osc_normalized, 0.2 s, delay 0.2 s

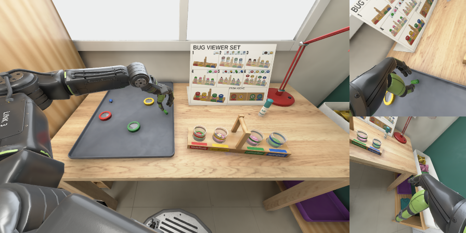R 194 -466 919, 0 0 -100, 99 -14 0, 96, tips 15 -12 123, 21 106 124, 4 106 125, -13 107 122, -28 104 102. L 528 231 792, 0 -1 -100, -94 34 0, 29, tips 15 -24 124, 24 -68 126, 7 -69 125, -10 -40 66, -21 -39 59. Base. Head 20 45. Camera 96 27 1192, 67 24 -71, 34 -94 0

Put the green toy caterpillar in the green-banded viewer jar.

[0.000, 0.000, 0.000, 0.000, 0.000, 0.000, -1.00, 0.000, 0.000, 0.000, 0.000, 0.000, 0.000, 0.000, 0.000, 0.000, 0.000, 0.000, 0.000, 0.000, 0.000, 0.000, -0.002, -0.002, -0.002, 0.000, 0.000, 0.000, 0.39, 0.000, 0.000, 0.000, 0.000, 0.000, 0.000, 0.000, 0.000, 0.000, 0.000, 0.000, 0.000, 0.000, 0.000, 0.000, 0.000, 0.000, 0.000, 0.000, 0.000]
